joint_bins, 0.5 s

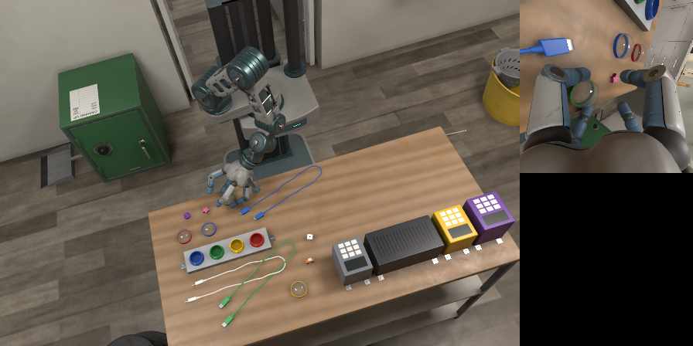R joints 84 -122 37 137 47 20 146, 358 -244 823, 20 -72 -67, -55 -64 53, 73, tips 0 -48 158, 44 0 157, 0 44 157, -49 0 157. Torso joints 555. Base. Camera 1169 -155 2186, -53 4 -84, 26 96 -12

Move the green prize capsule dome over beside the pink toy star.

128 128 128 128 128 128 128 148 128 122 128 135 128 128 128 134 128 121 128 128 128 128 128 128
